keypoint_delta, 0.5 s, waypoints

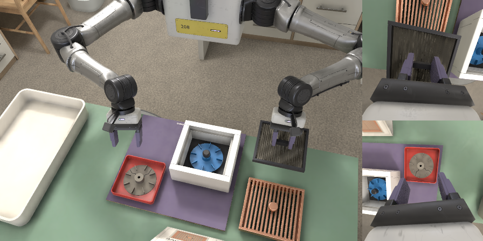R -241 873 563, -3 87 -50, -100 0 6, 66. L 244 916 564, -13 90 -43, -96 -1 29, 39. Base. Camera 1062, -7 81 59, 100 8 0

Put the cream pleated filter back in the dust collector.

R500500500 L386471497539501489464501511 B500500500
